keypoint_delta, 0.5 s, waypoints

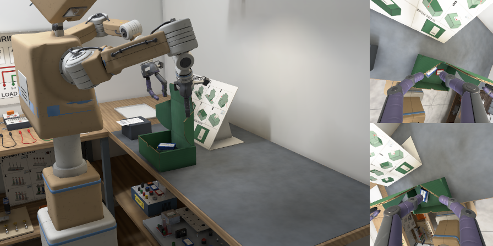R 1 421 1478, 6 91 42, 3 42 -91, 32, tips 0 -25 146, 0 24 146. L -116 420 1716, 36 91 -21, 70 -41 -58, 32, tips 0 25 146, 0 -24 147. Base. Camera 659, -1 30 95, 100 2 0

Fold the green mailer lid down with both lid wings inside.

R580520479429458535389469538t500499500i500501500 L530520578486457423464469390t500501500i500499500 B500500500
